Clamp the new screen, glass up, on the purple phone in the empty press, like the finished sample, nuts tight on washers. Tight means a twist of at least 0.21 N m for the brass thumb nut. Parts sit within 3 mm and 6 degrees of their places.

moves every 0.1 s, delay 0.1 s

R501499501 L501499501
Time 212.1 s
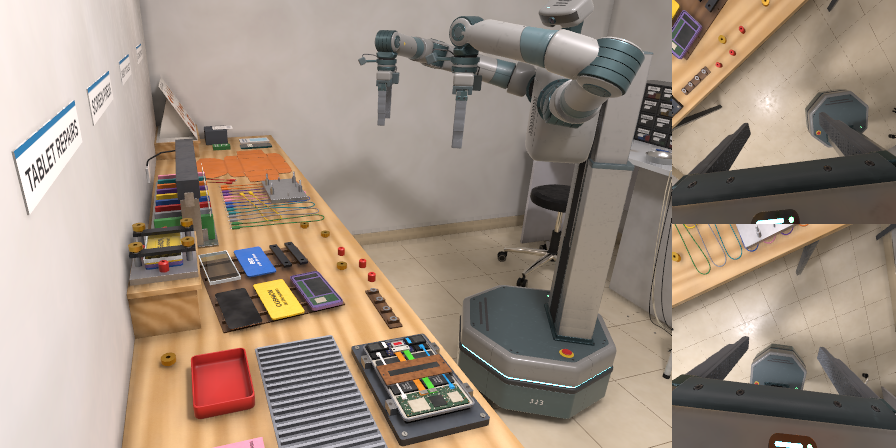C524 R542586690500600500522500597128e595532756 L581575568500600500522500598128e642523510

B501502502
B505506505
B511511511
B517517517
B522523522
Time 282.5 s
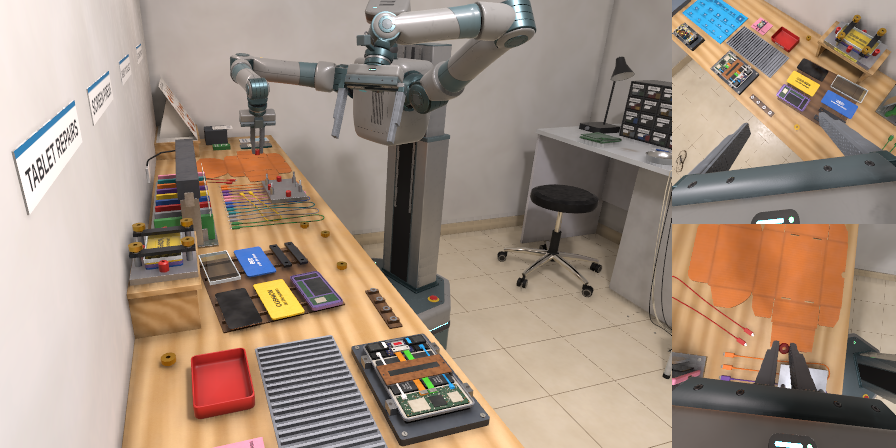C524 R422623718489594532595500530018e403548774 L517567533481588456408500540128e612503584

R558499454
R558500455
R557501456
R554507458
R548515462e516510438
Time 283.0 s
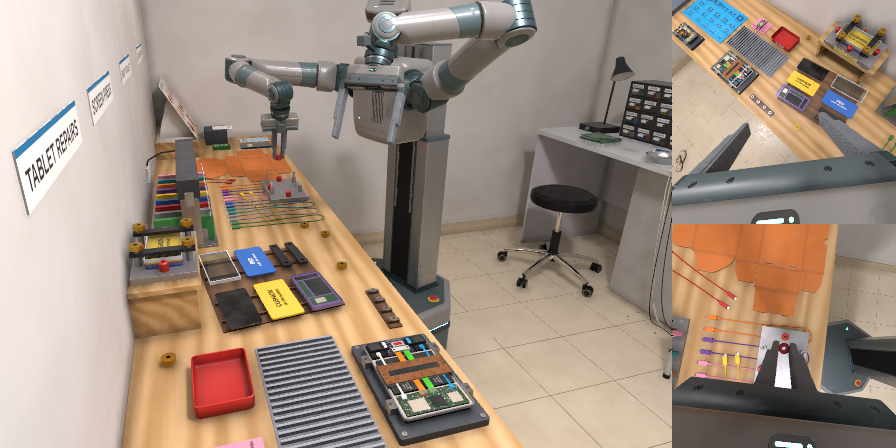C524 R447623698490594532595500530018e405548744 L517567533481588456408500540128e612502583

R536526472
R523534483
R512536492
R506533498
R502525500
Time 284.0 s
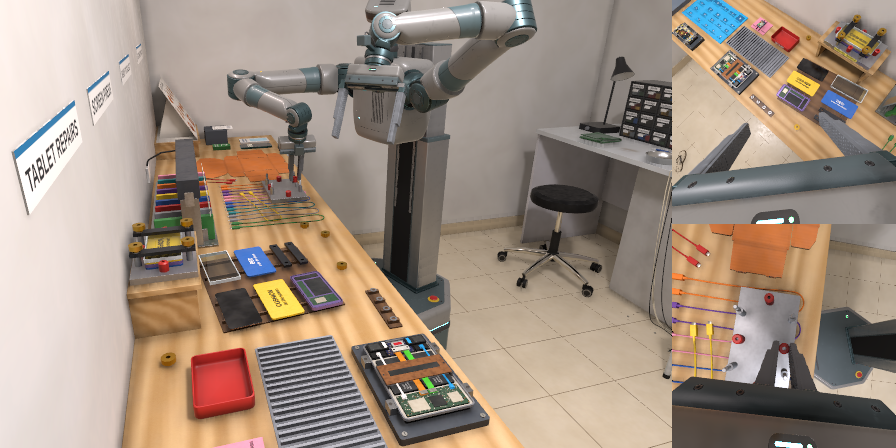C524 R461641687490594532595500530018e410560725 L517567533481588456408500540128e612502583

hold
hold
hold
hold
R500499502
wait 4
R501501503
R503502504
R504504506
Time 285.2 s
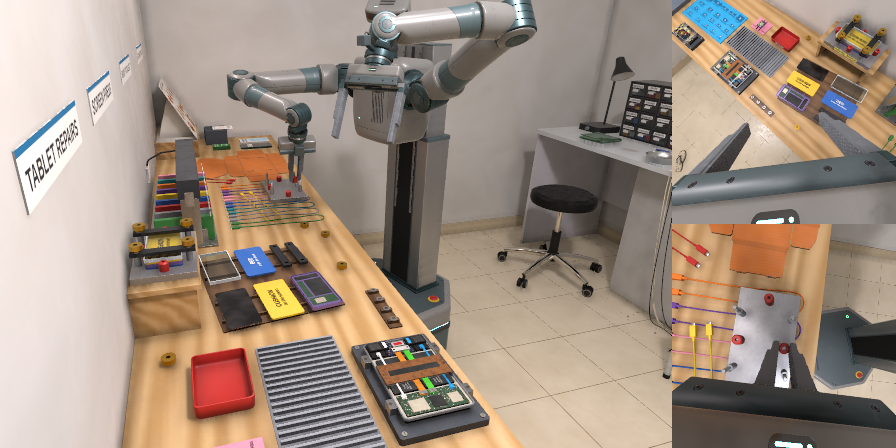C524 R461641687490594532595500530018e410560726 L517567533481588456408500540128e612502583

R503504505
R502505503
R501506502
R500507501
R500507501
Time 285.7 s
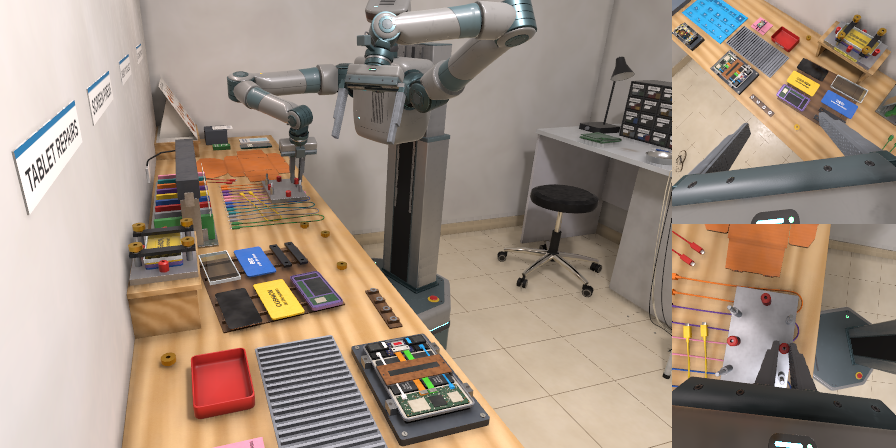C524 R462643689490594532595500530018e410562726 L517567533481588456408500540128e612502583

R500507501
R500506501
R500506501
R500504501
hold
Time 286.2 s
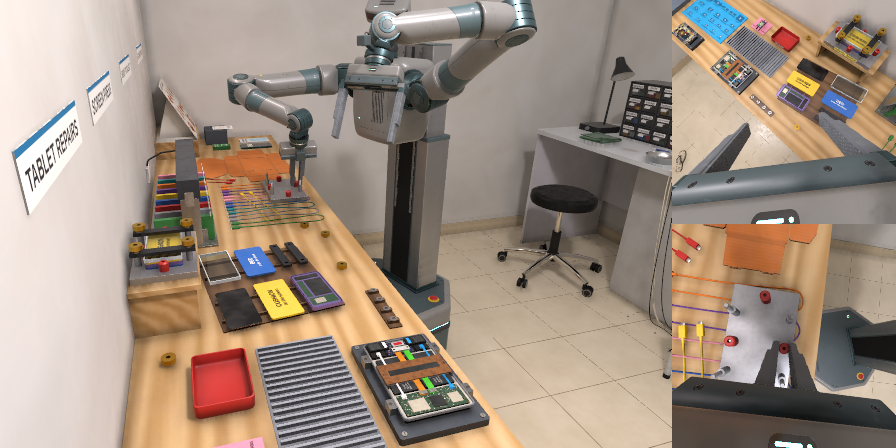C524 R462646689490594532595500530018e410564726 L517567533481588456408500540128e612502583

R500501501
hold
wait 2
R500500501500500500515
hold
hold
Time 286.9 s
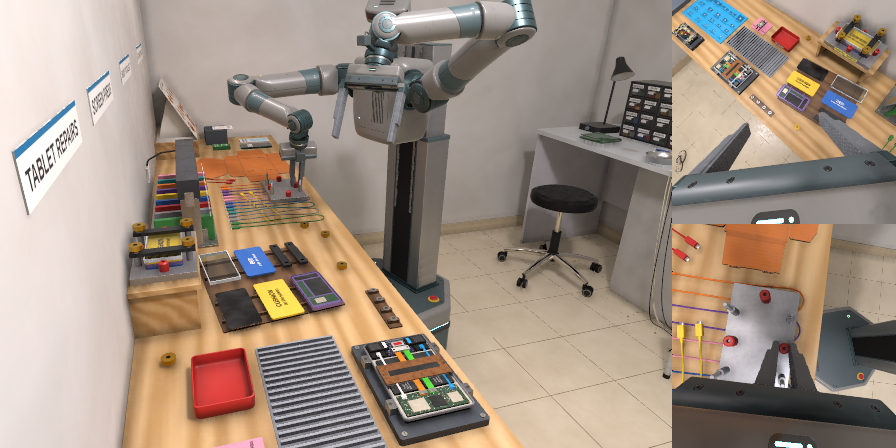C524 R462646689490594532595500530018e410564726 L517567533481588456408500540128e612502583

hold
R501497501
R501493501
R500486501
R500477501
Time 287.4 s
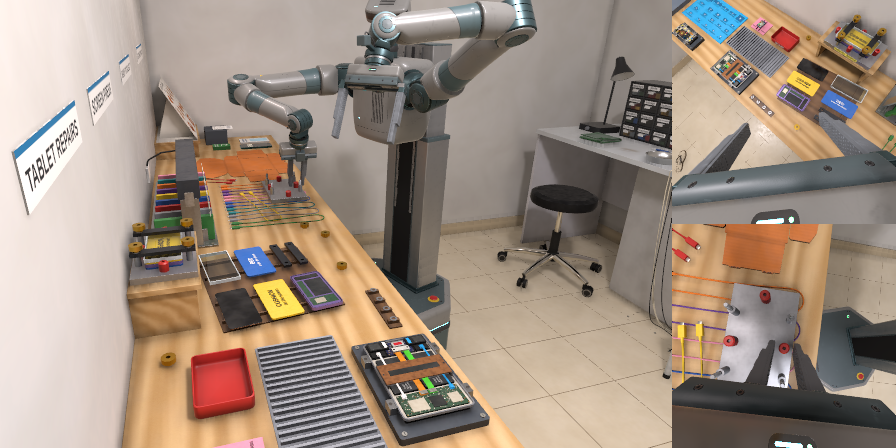C524 R462646689490594532595500530033e410564725 L517567533481588456408500540128e612502583

R500469501
R501464502
R500463501
R500467501e501475500
R500473501
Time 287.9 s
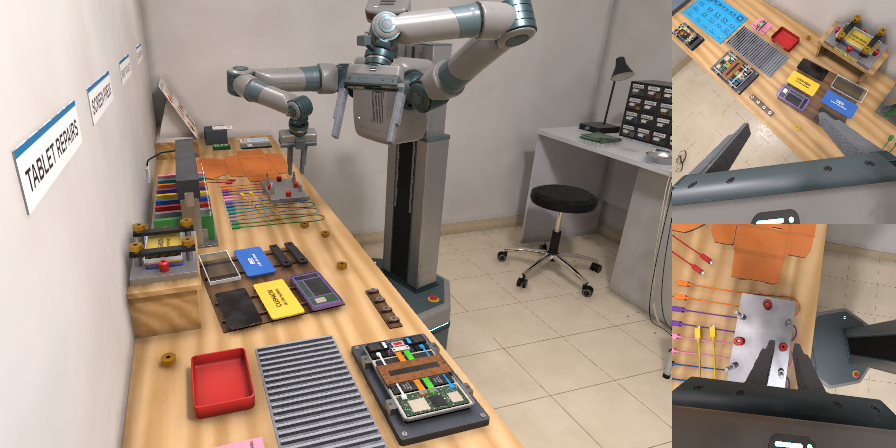C524 R462633688490594532595500530033e410557726 L517567533481588456408500540128e612502583

R500481502
R500487502
hold
hold
hold
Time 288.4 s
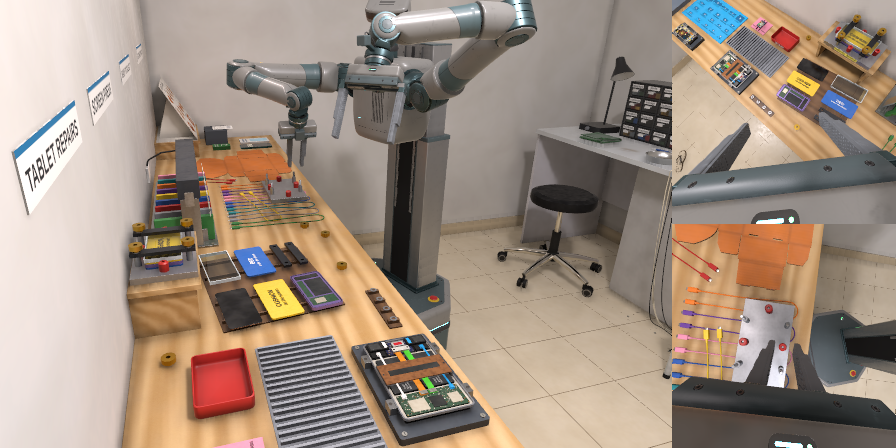C524 R462627689490594532595500530033e410550727 L517567533481588456408500540128e612502583

hold
hold
B501503500
B502507500
B504513500
B506519500
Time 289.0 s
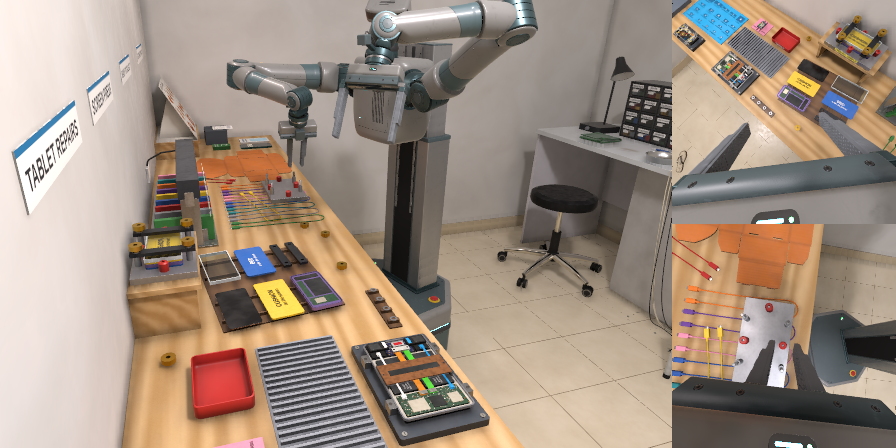C524 R463627687490594532595500530033e410550725 L517567532481588456408500540128e613502582

B508525500
B510530500
B512535500
B513539500
B514544500
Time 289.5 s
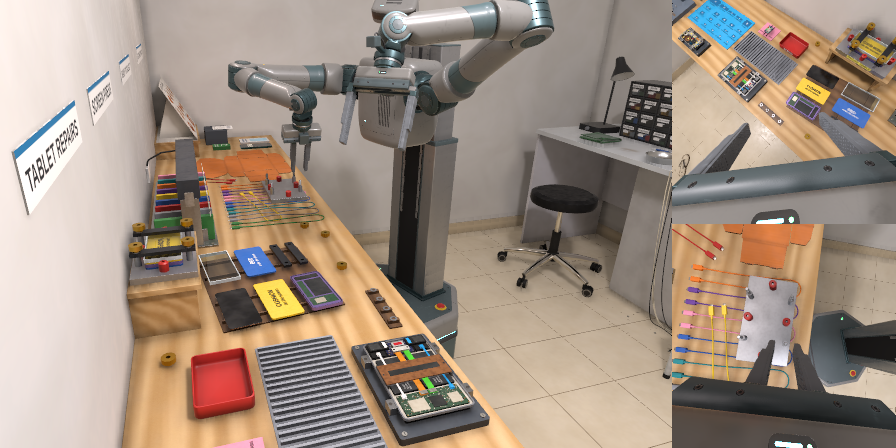C524 R467627671490594532595500530033e415550711 L522567516481588456408500540128e617502568

B515548501
B517553501
R501499500 B518556500
B519559500
B520562500
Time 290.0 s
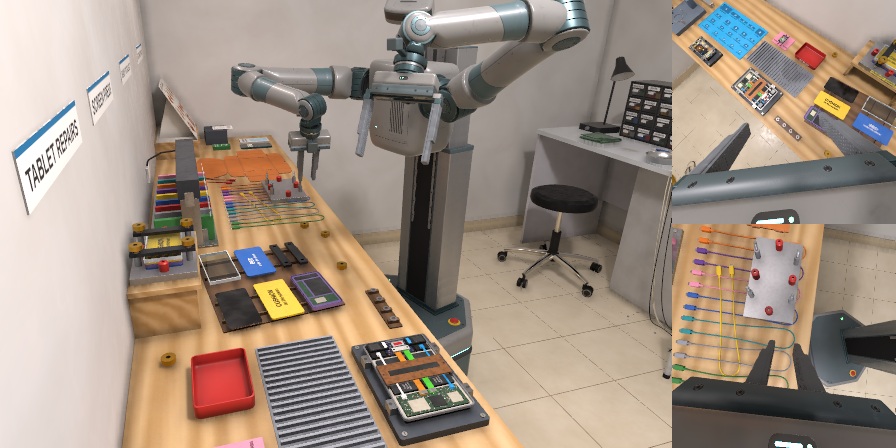C524 R475627646490594532595500530033e423550684 L530567491481588456408500540128e625502541

B521565500
B522567500
B522569501
B523570501
B523571500
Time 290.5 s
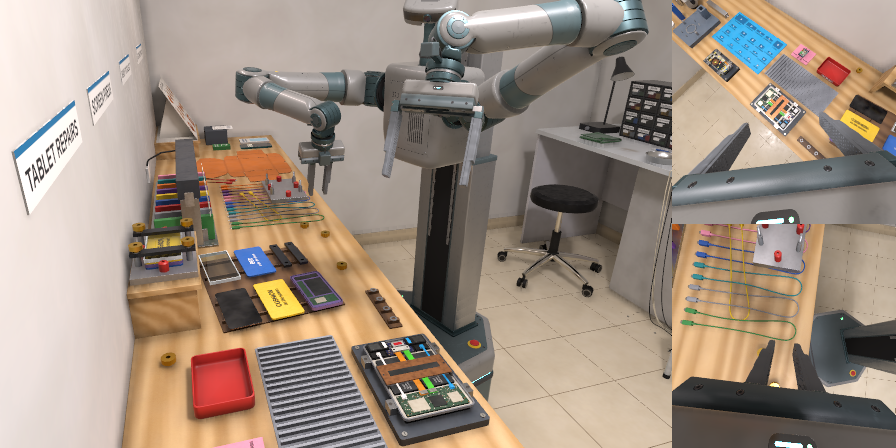C524 R487627606490594532595500530033e434550648 L542567451481588456408500540128e636502506

B523571500
B523570500
B523569500
B522569500
B521567501
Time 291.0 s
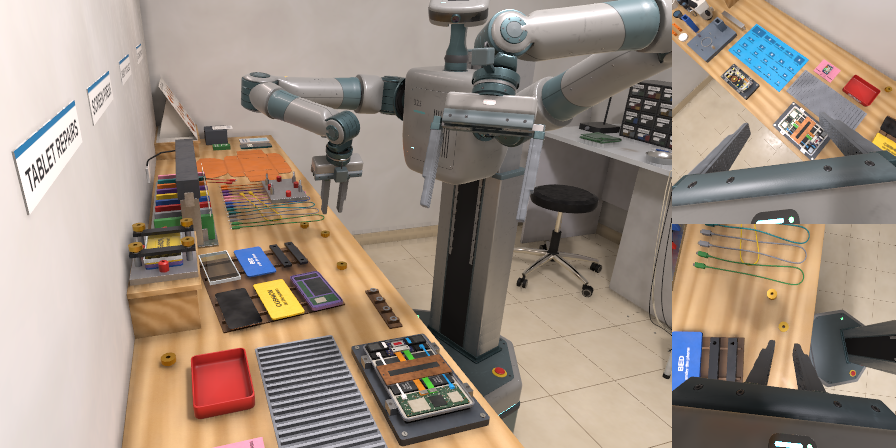C524 R499627568490594532595500530033e445550610 L554567413481588456408500540128e648502467

B521565501
B521563500
B520560500
B518556500
B517553500
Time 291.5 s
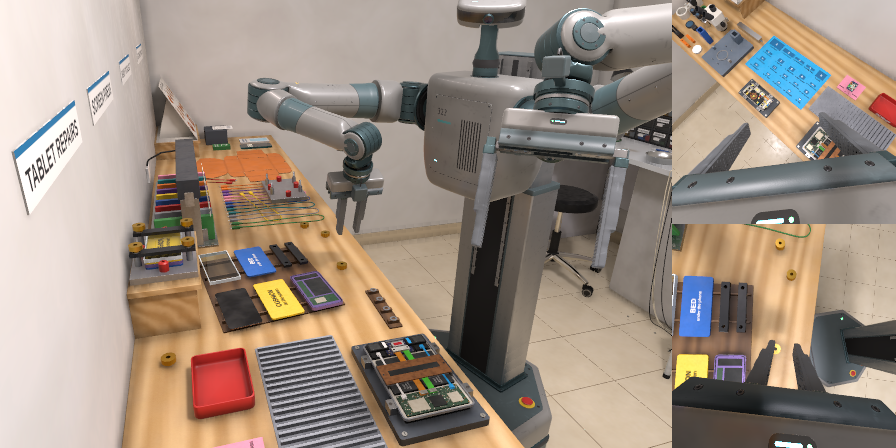C524 R510627533490594532595500530033e456550575 L565567378481588456408500540128e659502432

B516549500
B514545501
B512540501
B511535500
B510530500
